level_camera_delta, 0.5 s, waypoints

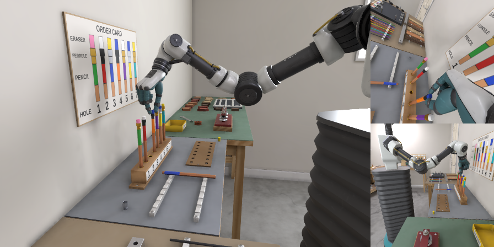R -116 167 815, 0 100 1, -65 0 -76, 4, tips 15 33 125, 16 59 126, 7 44 71, -10 40 63, -22 39 57. Base. Camera 1254, 0 26 97, 100 1 0

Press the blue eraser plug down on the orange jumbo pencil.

R500485501500500500504t500498500i499504500m500500503r500500502l500500502 B500500500
